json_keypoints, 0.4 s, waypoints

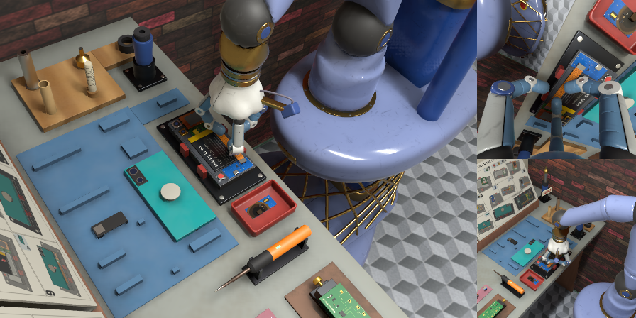R 377 26 33, 0 -1 -100, 100 0 0, 25, tips 0 -21 133, 18 11 134, -17 10 134. Camera 760 442 707, -43 -44 -79, -79 60 10
{"arm": {"points": [377.6, 26.3, 153.3, 354.8, 25.6, 33.3, 399.8, 25.6, 33.2], "thumb": [0.0, -20.7, 132.7], "index": [17.6, 11.2, 133.9], "middle": [-17.2, 10.1, 133.7]}}

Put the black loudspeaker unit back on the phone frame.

{"arm": {"points": [381.6, 26.7, 160.7, 358.2, 26.0, 40.6, 406.6, 26.0, 40.9], "thumb": [0.0, -22.7, 132.7], "index": [19.6, 11.3, 133.0], "middle": [-20.2, 11.9, 132.8]}}
